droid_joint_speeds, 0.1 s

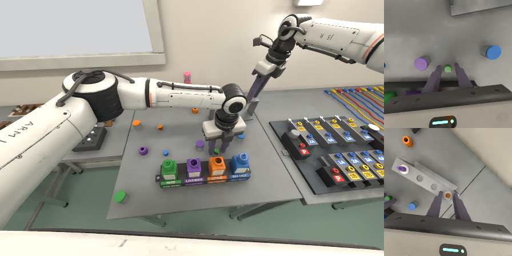R joints 102 26 -111 49 -69 78 -18, 648 -248 125, 11 8 -99, 63 -78 0, 32. L joints 87 -4 -99 77 89 -81 -84, 424 -87 16, 0 0 -100, 26 -97 0, 42. Torso joints 370. Base. Camera 147 3 485, 64 3 -77, 4 -100 0

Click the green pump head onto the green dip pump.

[0.00, 0.00, 0.00, 0.00, 0.00, 0.00, 0.00, 0.93, 0.00, 0.00, 0.00, 0.00, 0.00, 0.00, 0.00, 0.94, 0.000, 0.000, 0.000, 0.00]
